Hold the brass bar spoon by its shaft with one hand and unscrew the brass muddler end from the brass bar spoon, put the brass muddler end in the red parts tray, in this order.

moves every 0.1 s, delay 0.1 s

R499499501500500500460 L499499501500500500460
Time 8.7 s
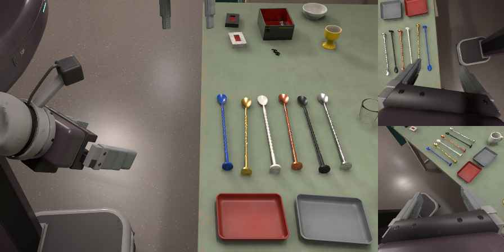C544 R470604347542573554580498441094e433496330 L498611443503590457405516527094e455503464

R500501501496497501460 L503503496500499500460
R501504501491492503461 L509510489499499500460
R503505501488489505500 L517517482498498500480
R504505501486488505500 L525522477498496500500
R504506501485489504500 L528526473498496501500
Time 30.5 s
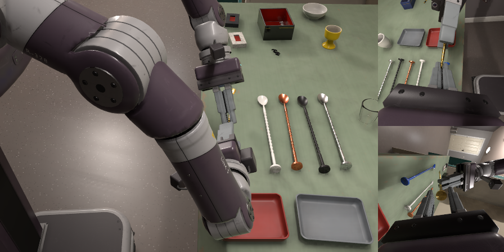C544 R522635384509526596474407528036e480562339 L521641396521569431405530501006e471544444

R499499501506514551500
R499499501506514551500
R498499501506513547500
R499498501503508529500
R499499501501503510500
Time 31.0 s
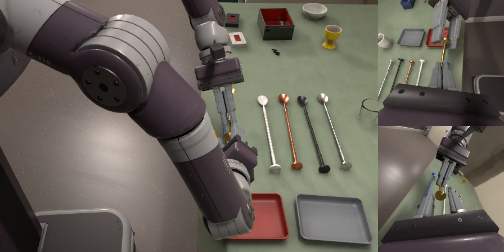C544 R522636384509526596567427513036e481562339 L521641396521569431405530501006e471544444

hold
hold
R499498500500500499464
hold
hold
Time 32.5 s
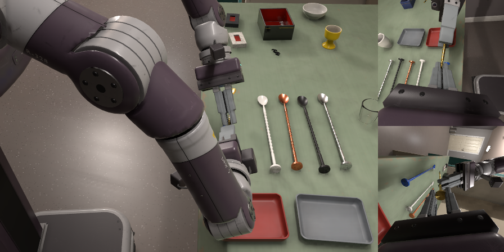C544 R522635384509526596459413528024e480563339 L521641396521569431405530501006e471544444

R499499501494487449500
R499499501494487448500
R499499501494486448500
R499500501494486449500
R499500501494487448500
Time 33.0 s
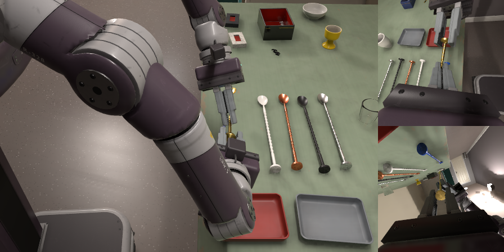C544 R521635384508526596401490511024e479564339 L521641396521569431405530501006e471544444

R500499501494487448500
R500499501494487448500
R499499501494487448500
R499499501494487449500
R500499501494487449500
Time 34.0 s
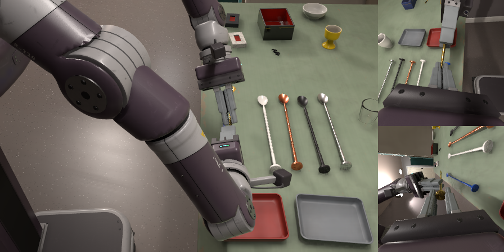C544 R521636384509527596534590472024e475566341 L521641396521569431405530501006e471544444

R499498502495486449500
R499498501495486449500
R500498501495486449500
R499499502494486449500
R499499502495487452500
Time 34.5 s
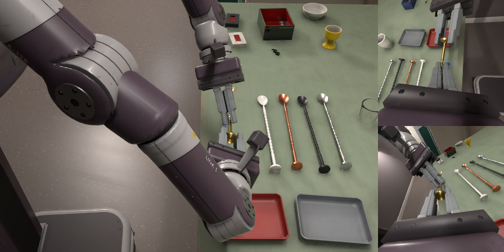C544 R522636384509526596598517486024e471570342 L521641396521569431405530501006e471544444

R499498502497492470500
hold
hold
hold
R499499501500500500512
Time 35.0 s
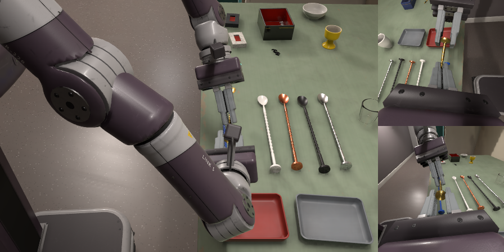C544 R521636384509527596598481496024e469572343 L521641396521569431405530501006e471544444

hold
hold
hold
R499498501502503512500
R499498501504509533500
R499499501505513547500
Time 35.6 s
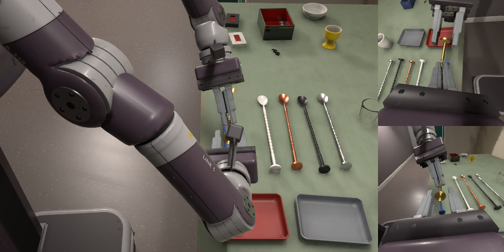C544 R522635384509526596599488494036e470572342 L521641396521569431405530501006e471544444

R499499501506514550500
R498499501506514551500
R498499501505514551500
R499499501505514551500
R499498501506514551500
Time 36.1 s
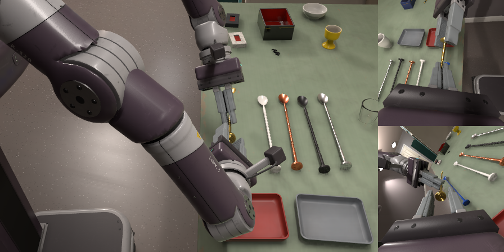C544 R521636384509526596564573474036e473568341 L521641396521569431405530501006e471544444

R499498501506514551500
R499499501505514551500
R499499501505514551500
R499499501506514551500
R499499500506514551500
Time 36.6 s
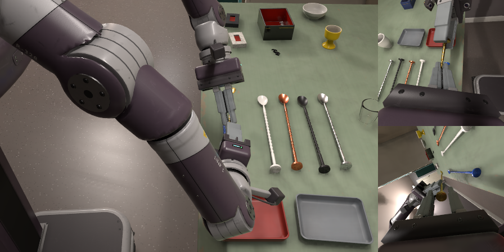C544 R522635384509526596468592478036e476566340 L521641396521569431405530501006e471544444

R499499500505514551500
R498499501505514551500
R498498502506514551500
R499498501506514551500
R499499501506514551500
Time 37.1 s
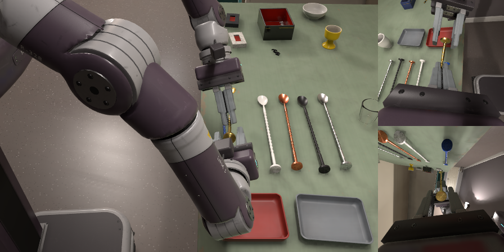C544 R521635384509526596403524503036e478564339 L521641396521569431405530501006e471544444

R499499501506514551500
R499499501506514551500
R499499501506514551500
R498499501506514551500
R499499501506514551500
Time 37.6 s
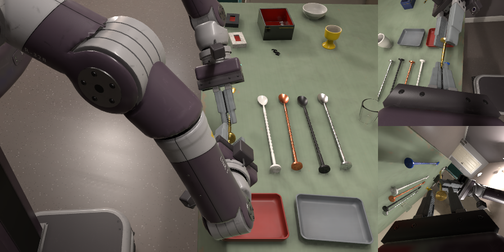C544 R522636384509526596431433525036e480563339 L521641396521569431405530501006e471544444

R499499501506514551500
R499499501506514551500
R499498501506514551500
R499498501506514551500
R498499501506514551500
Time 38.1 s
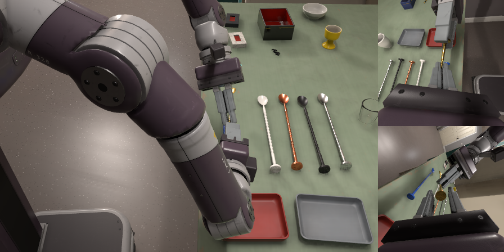C544 R522635384509527596525406524036e481562339 L521641396521569431405530501006e471544444

R499499500505511540500
R499499501503505519500
R499499501
hold
hold
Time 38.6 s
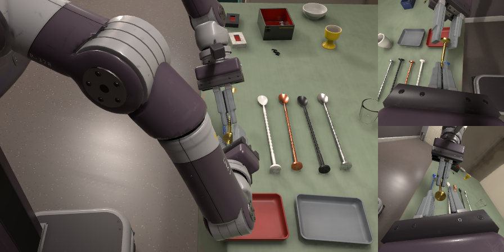C544 R522636384509526596574434511036e481562338 L521641396521569431405530501006e471544444

R499498501499500500464
hold
R499499501
hold
R499499501499497488500
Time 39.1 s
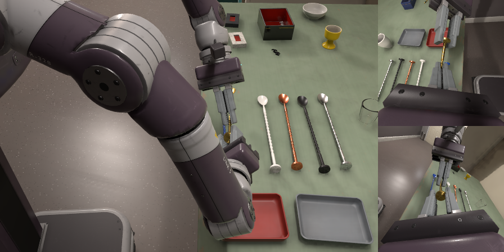C544 R522635384509527596574434512024e481562338 L521641396521569431405530501006e471544444

R499499501496491467500
R499499501495488453500
R499499501494486449500
R499498501494486449500
R499498501494486448500
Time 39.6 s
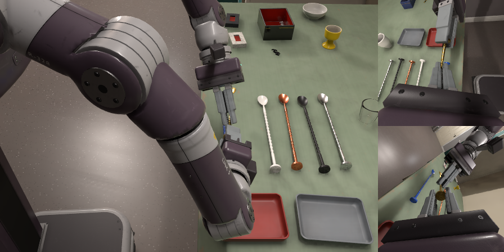C544 R522636384509526596519405524024e481562339 L521641396521569431405530501006e471544444

R499498501494486448500
R499499501495486449500
R499499501495486449500
R499499501494486448500
R499499501494487448500
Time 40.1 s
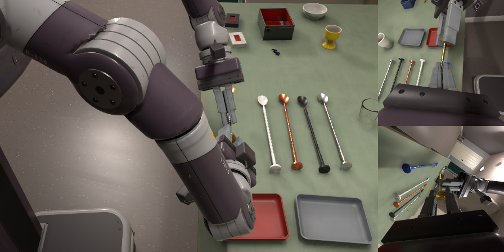C544 R521636384508526596426437524024e480563339 L521641396521569431405530501006e471544444

R499499501494487449500
R499499501494487449500
R499499501494487448500
R500499501494487448500
R500499501494487449500
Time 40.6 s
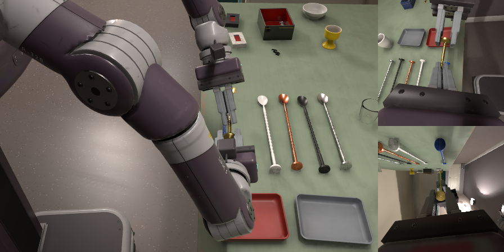C544 R521635384509526596404529501024e478564339 L521641396521569431405530501006e471544444

R500499501494487448500
R499499501494487448500
R499499501494486449500e493507503 Le500501500
R499499501494486449500
R500498501495486448500
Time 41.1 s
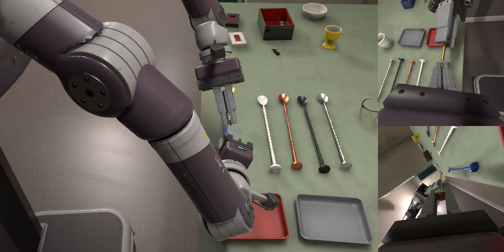C544 R521636384508527596473593476024e476566340 L521641396521569431405530501006e470544444

R500499501495486449500
R499499501495487449500
R499498501495487448500
R499498501494486448500
R499499502494486449500
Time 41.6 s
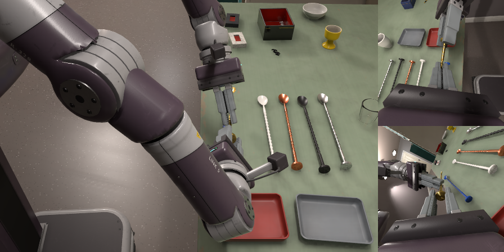C544 R522636384509526596568569475024e473568341 L521641396521569431405530501006e471544444

R499499502494486449500
R499499501494486449500
R500499501496489460500
R500499501498495481500
hold
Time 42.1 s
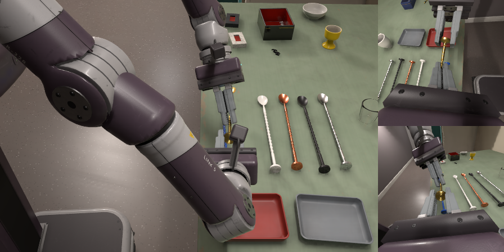C544 R521636384508526596599485495024e470572342 L521641396521569431405530501006e471544444

hold
R499499502500501500512
hold
hold
hold
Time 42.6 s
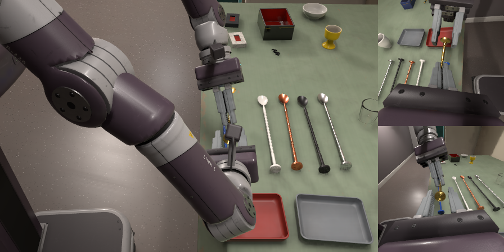C544 R522636384509526596598481496036e469572343 L521641396521569431405530501006e471544444

R499499500501501504500
R499498500503506522500
R498499501504512541500
R499498501505514549500
R498499501506514551500
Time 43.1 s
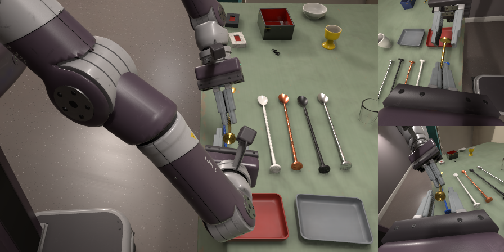C544 R522635384509526596598513487036e471570342 L521641396521569431405530501006e471544444

R499499501506514552500
R499499501506514551500
R499499501506514551500
R498499501505514551500
R498499501505514551500
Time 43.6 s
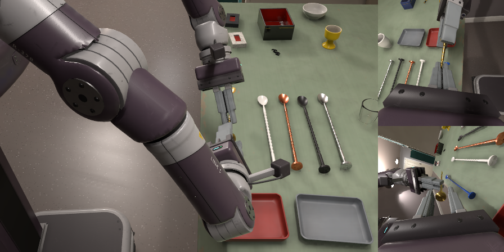C544 R522636384509526596538589473036e474567341 L521641396521569431405530501006e471544444

R499498501506514551500
R499499501506514551500
R499499501506514551500
R499499501506514551500
R498499501505514551500
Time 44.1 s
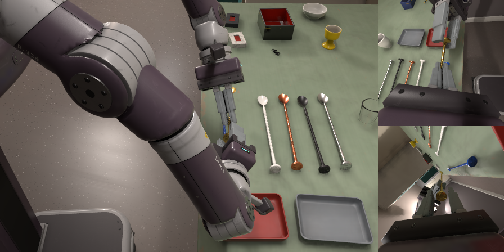C544 R522635384509526596441579484036e477565340 L521641396521569431405530501006e471544444

R498498501505514551500
R499498501506514551500
R499499501506513551500
R499499501506513551500
R499499501506514551500
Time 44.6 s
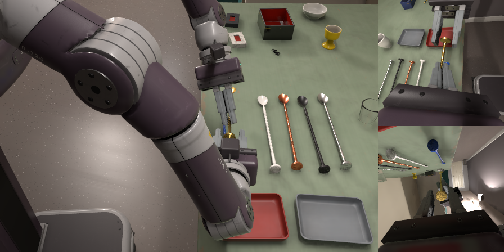C544 R522635384509526596401494511036e479563339 L521641396521569431405530501006e471544444

R499499501506514551500
R498499500506514551500
R498498501506514551500
R499498501506514551500
R499499501506514551500
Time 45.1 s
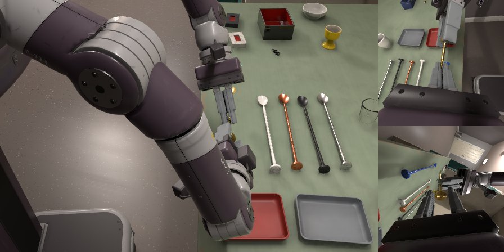C544 R521635384509526596455415527036e480563339 L521641396521569431405530501006e471544444

R499499501506514551500
R499499501506514551500
R499499501506514551500
R499499501505513547500
R499499501503508530500
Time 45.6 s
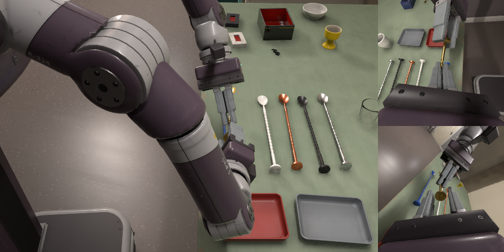C544 R522635384509526596553417518036e481562338 L521641396521569431405530501006e471544444

hold
hold
hold
R498499501500500500464
hold
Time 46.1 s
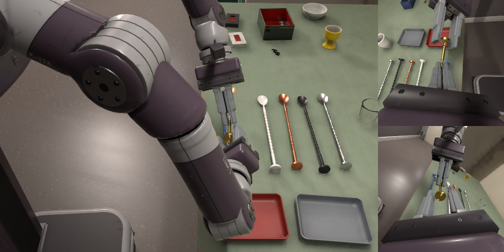C544 R522635384509526596574433511036e481562338 L521641396521569431405530501006e471544444

hold
hold
R499498501499497488500
R499498501496491467500
R500499501495487453500
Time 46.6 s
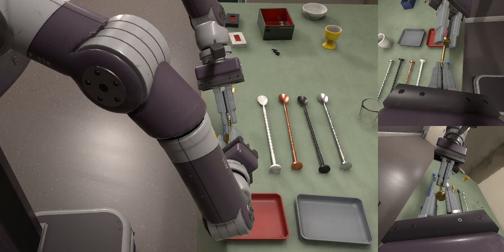C544 R521635384509526596563424515024e481562338 L521641396521569431405530501006e471544444

R499499501494486449500
R499499501494487448500
R499498501494486448500
R499498501494486449500
R499499501495486449500
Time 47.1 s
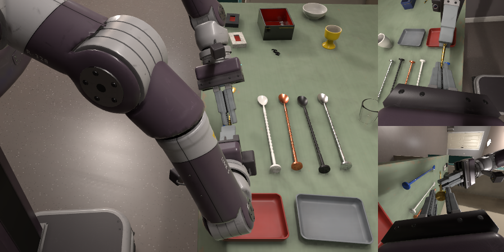C544 R521635384509527596468409528024e480562339 L521641396521569431405530501006e470544444

R499499501495486449500
R499498501494486449500
R499498501494486448500
R499499501494486448500
R499499501494487449500
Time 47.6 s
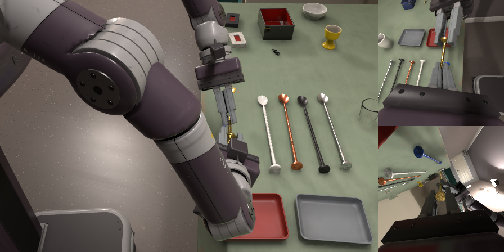C544 R521635384508526596403480514024e479563339 L521641396521569431405530501006e471544444

R499498501494487448500
R500498501494486448500
R500499501495486449500
R499499501495487449500
R499499501495487448500
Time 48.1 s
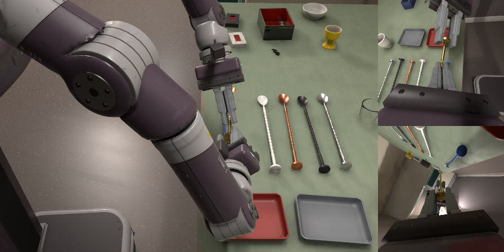C544 R521636384508526596430570487024e478565340 L521641396521569431405530501006e470544444

R500498501494487448500
R499498501495487448500
R499499501495486448500
R499499501495486449500
R499499501494486449500
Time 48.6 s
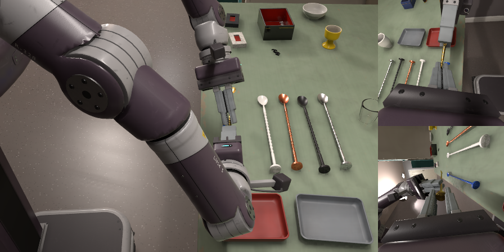C544 R521636384509526596524593472024e476566340 L521641396521569431405530501006e470544444

R499498501494486449500
R499498501495486449500e491510504
R499499501495486448500
R499499501494486448500
R499499501494487449500
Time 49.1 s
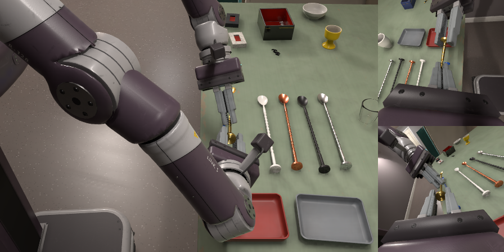C544 R521635384509526596595527484024e472570342 L521641396521569431405530501006e471544444

R500499501496490460500
R500499501498495481500
hold
hold
R499499501500501500512
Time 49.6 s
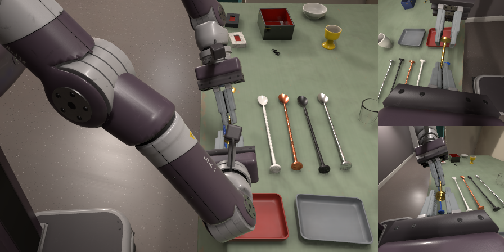C544 R521635384508526596598481497024e470572342 L521641396521569431405530501006e471544444

hold
hold
hold
R499499501500501504500
R499499501502506522500
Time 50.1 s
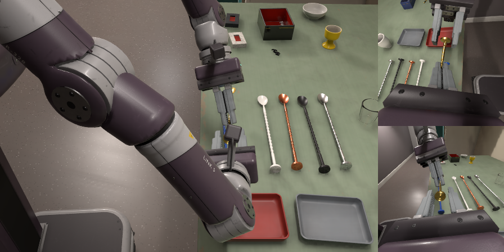C544 R522635384509526596598481496036e470572342 L521641396521569431405530501006e471544444

R498499501505511541500
R499498501506514549500
R499499501506514551500
R499499501506514552500
R498499501505514552500
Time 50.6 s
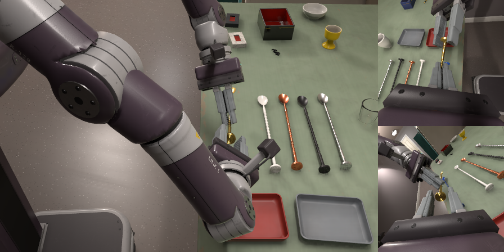C544 R522636384509526596578559477036e473569341 L521641396521569431405530501006e471544444

R499498501505514551500
R499498501506514551500
R499499501506514551500
R499499501505514551500
R499498501505514550500
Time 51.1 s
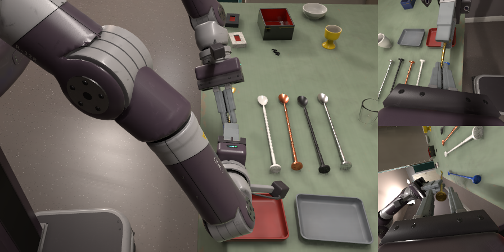C544 R522635384509526596487596475036e476566340 L521641396521569431405530501006e471544444

R499499501506514551500
R499499500506514551500
R498499500505514551500
R499499501505514551500
R499499501506514551500
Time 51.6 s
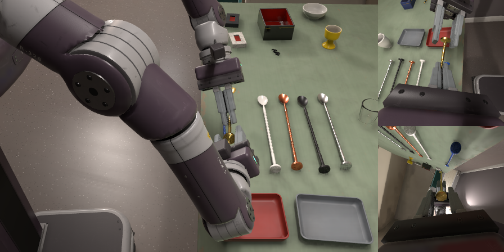C544 R522635384509526596409542497036e478564339 L521641396521569431405530501006e471544444

R498498501506514551500
R498498501506514551500
R499499501506514551500
R499499501506514551500
R499499501506514551500
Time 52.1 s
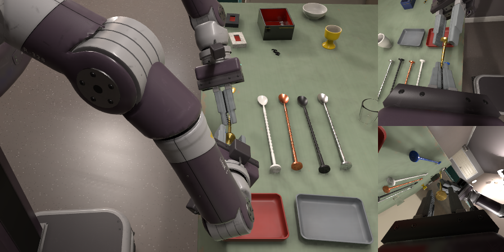C544 R521635384509526596418448522036e479563339 L521641396521569431405530501006e471544444

R499499501506514551500
R499499501506514551500
R499499501506514551500
R498499501506514551500
R499498501506514551500
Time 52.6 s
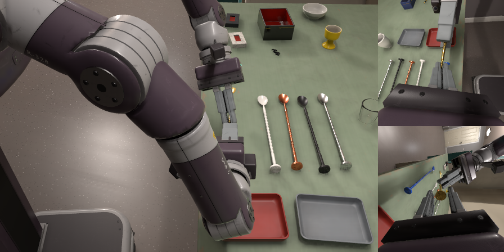C544 R522635384509527596505404526036e481562338 L521641396521569431405530501006e471544444

R499499501506514551500
R499499501506513547500
R498499501504508530500
R499498501501503510500
hold
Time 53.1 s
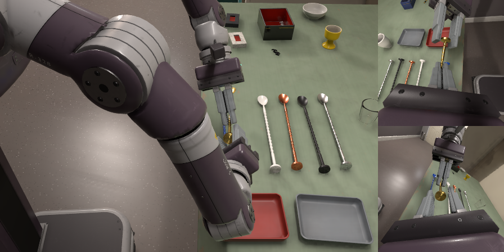C544 R521635384509526596574434511036e481562338 L521641396521569431405530501006e471544444

R499499501
R499499501500500499464
hold
hold
hold
R499499501500499496500
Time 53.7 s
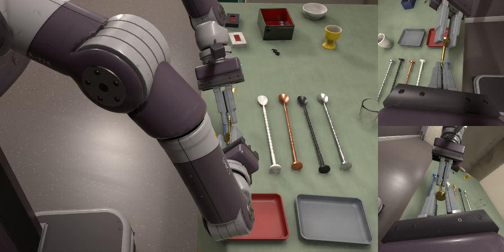C544 R522635384509526596574433511024e481562338 L521641396521569431405530501006e471544444

R499499501498494478500
R499499501495489459500
R499498501494487451500
R499498501494486449500
R499499501494486448500
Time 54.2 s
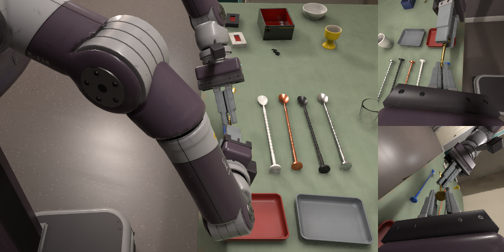C544 R521635384509526596519405524024e481562338 L521641396521569431405530501006e471544444

R499499501494486448500
R499498501494486449500
R499499501494486449500
R499499501494486449500
R499499501494486449500
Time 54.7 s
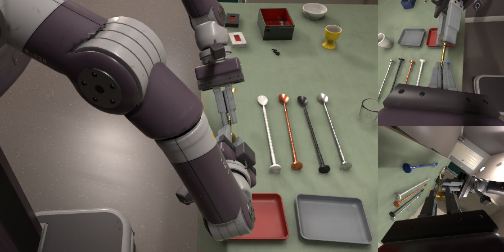C544 R521635384509526596426437524024e480563339 L521641396521569431405530501006e470544444

R499499501494486448500
R499499501495487448500
R499499501495487449500
R500499501494487448500
R500499501494487448500
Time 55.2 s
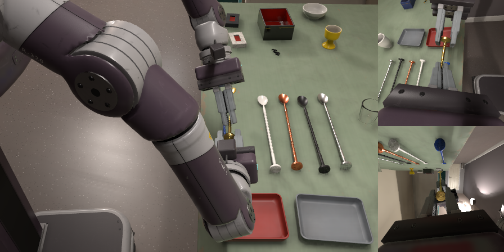C544 R521635384508526596404529500024e479564339 L521641396521569431405530501006e471544444

R500499501494487449500
R499499501494487449500
R499498501494487448500
R499498501495487448500
R500499501495486448500
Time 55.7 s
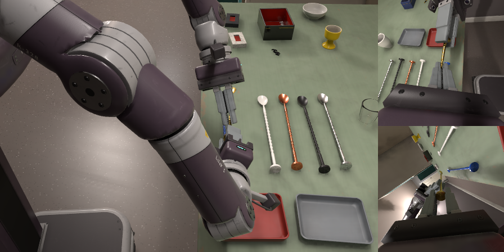C544 R521635384509527596474593476024e477565340 L521641396521569431405530501006e470544444

R500499501495486449500
R499499501494486449500
R499498501494486448500
R499498502495486448500e492509504 Le500501500
R499499502495486449500
